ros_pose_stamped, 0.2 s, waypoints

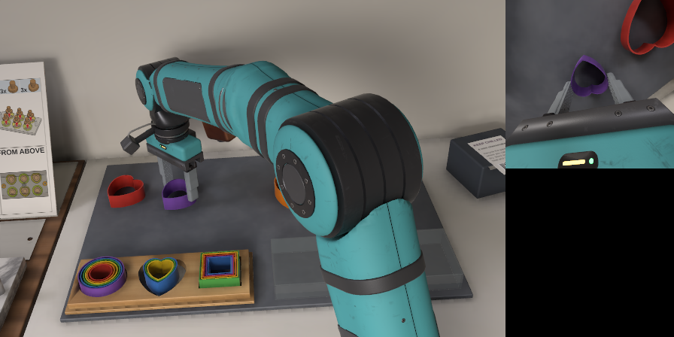R 803 263 40, -1 0 -100, 79 62 -1, 62. Camera -168 233 734, 82 -10 -57, -16 -99 -6
pose: {position: {x: 0.8025, y: 0.2630, z: 0.0396}, orientation: {x: -0.436, y: -0.900, z: 0.002, w: 0.003}}
gripper: {position: 0.0618}

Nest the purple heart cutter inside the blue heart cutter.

pose: {position: {x: 0.7852, y: 0.2659, z: 0.0789}, orientation: {x: -0.432, y: -0.902, z: 0.001, w: 0.002}}
gripper: {position: 0.0525}
